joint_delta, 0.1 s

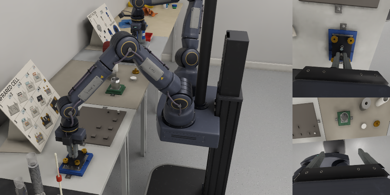R joints -26 -1 -1 105 -18 85 28, 329 -174 314, 0 0 -100, 0 -100 0, 110. L joints 8 37 -34 87 5 49 52, 453 464 59, 0 0 -100, -100 1 0, 11. Torso joints 481. Base. Camera -25 1389 900, 17 -85 -50, -98 -20 1

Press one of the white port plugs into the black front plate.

L502501501501501499498489 B500500500
